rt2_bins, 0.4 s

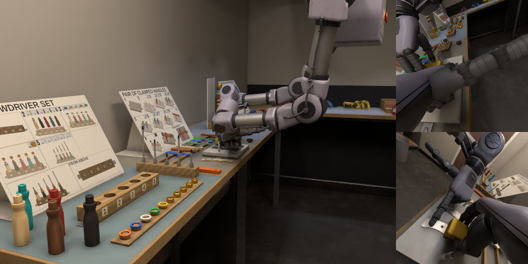R 485 -59 897, 0 0 -100, -13 99 0, 33, tips 11 21 124, 22 69 125, 5 70 125, -12 43 56, -28 40 51. L 380 12 856, -26 -5 -96, -50 86 9, 77, tips 122 -1 32, 31 -147 92, 5 -41 64, -11 -38 59, -27 -36 55. Base. Camera -133 1267 1196, 49 -86 -18, -87 -49 0

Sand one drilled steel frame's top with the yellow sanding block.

0 122 127 128 128 128 128 205 128 128 128 128 128 128 128 128 128 128 128 128 128 128 128 128 128 128 128 128 128 90 128 128 128 128 128 128 128 128 128 128 128 128 128 128 128 128 128 128
